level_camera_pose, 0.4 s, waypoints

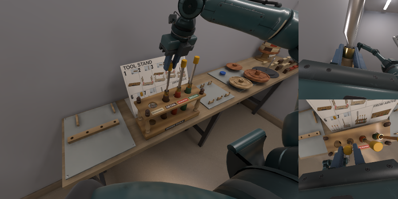R 81 226 447, -13 96 24, 88 0 47, 25. L -413 11 80, 60 -32 73, 77 -1 -63, 26. Base. Head -25 42. Camera 524, 0 67 74, 100 0 0
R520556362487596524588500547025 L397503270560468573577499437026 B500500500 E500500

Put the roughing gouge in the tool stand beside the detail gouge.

R522547361487596524588501547036 L413499289569468565568499427000
